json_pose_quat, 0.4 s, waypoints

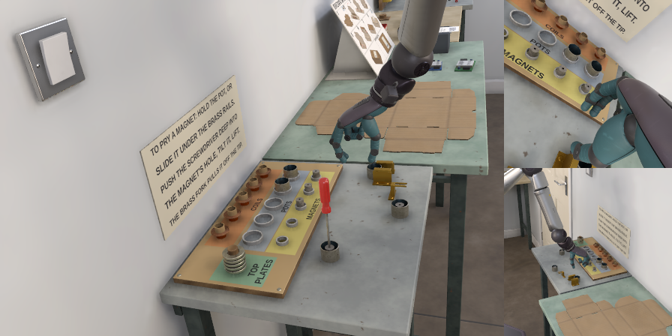R 541 -176 60, -1 2 -100, 100 7 0, 44, tips 15 18 125, 24 76 125, 6 76 125, -10 40 66, -22 40 59. Base. Camera 242 772 554, 46 -77 -44, -88 -44 -15
{"arm": {"position": [0.541, -0.176, 0.060], "rotation": [0.007, -0.682, -0.731, -0.004], "gripper": 0.044, "thumb": [0.015, 0.018, 0.125], "index": [0.024, 0.076, 0.125], "middle": [0.006, 0.076, 0.125], "ring": [-0.010, 0.040, 0.066], "little": [-0.022, 0.040, 0.059]}, "base": [0.000, 0.000, 0.000]}

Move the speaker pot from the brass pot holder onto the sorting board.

{"arm": {"position": [0.520, -0.215, 0.067], "rotation": [0.001, -0.676, -0.737, -0.003]}}
